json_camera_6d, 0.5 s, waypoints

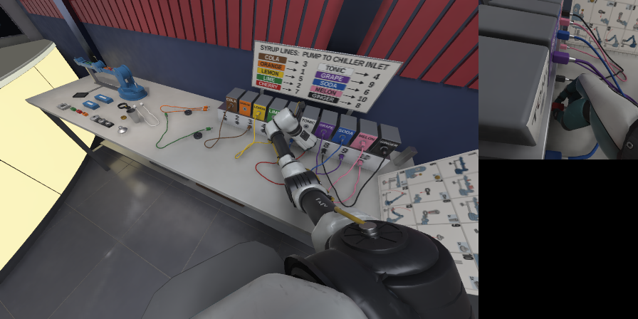R 336 -73 798, 29 29 91, 78 48 -40, 0, tips 11 41 122, 15 63 126, 7 45 63, -10 43 55, -22 42 51. Base. Head -25 48. Camera 600, 1 -65 -76
{"arm": {"position": [0.336, -0.073, 0.798], "rotation": [0.558, -0.825, 0.088, 0.779, 0.485, -0.398], "gripper": 0.000, "thumb": [0.011, 0.041, 0.122], "index": [0.015, 0.063, 0.126], "middle": [0.007, 0.045, 0.063], "ring": [-0.010, 0.043, 0.055], "little": [-0.022, 0.042, 0.051]}, "base": [0.000, 0.000, 0.000], "head": [-0.436, 0.838]}

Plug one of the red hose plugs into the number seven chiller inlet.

{"arm": {"position": [0.337, -0.081, 0.804], "rotation": [0.587, -0.807, 0.068, 0.752, 0.512, -0.415], "gripper": 0.000, "thumb": [0.020, 0.069, 0.107], "index": [0.023, 0.024, 0.106], "middle": [0.007, 0.045, 0.063], "ring": [-0.011, 0.044, 0.055], "little": [-0.021, 0.042, 0.051]}, "base": [0.000, 0.000, 0.000], "head": [-0.436, 0.838]}
